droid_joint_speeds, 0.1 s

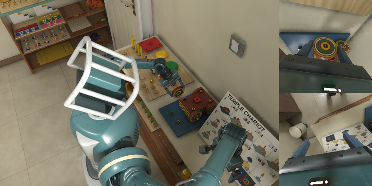R joints -22 135 28 113 -52 74 -143, 392 -277 345, 0 0 -100, 0 100 0, 110. L joints 18 62 -28 105 70 -62 -60, 468 314 88, 37 -32 -87, 93 14 34, 78. Torso joints 444. Base. Camera 60 -592 1238, 13 64 -76, 95 -30 -9

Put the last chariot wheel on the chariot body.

[0.00, 0.00, 0.00, 0.00, 0.00, 0.00, 0.00, 0.00, -0.01, -0.05, -0.04, -0.05, -0.05, 0.04, -0.01, 0.36, 0.000, 0.000, 0.000, 0.00]
